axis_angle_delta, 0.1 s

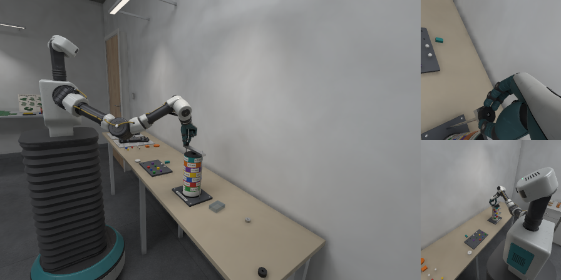R 526 -512 293, 0 0 -100, 78 63 -1, 21, tips 16 27 124, 22 62 124, 6 64 124, -10 40 61, -21 39 55. Base. Camera -39 -1459 609, 59 76 -26, 80 -60 7

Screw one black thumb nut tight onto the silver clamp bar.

position: 0.1 0.2 0.1; rotation: 0.01 0.00 -1.00 8.0; gripper: 0.5; thumb: 0.2 3.2 -1.2; index: -0.1 -1.0 -0.4; middle: 0.0 -1.2 -0.5; ring: 0.0 0.0 -0.2; little: 0.0 0.0 -0.1
base: 0.0 0.0 0.0
